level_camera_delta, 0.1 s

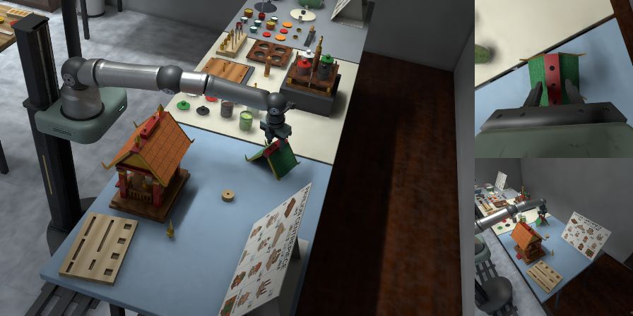R 261 1183 1434, 17 97 20, 77 0 -63, 46. Base. Camera 2149, 6 66 75, 100 -10 0

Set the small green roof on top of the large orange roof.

R500504500 B500500500
